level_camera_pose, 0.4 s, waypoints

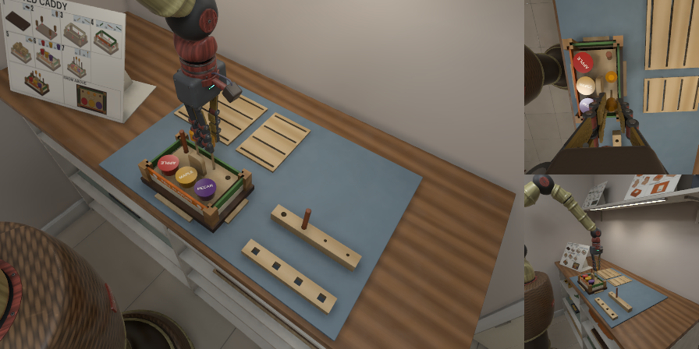R -102 527 504, 1 100 -1, 60 1 80, 20. Base. Camera 695, 2 79 61, 100 -3 0
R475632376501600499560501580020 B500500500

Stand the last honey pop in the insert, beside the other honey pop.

R475635377501600497560502580012
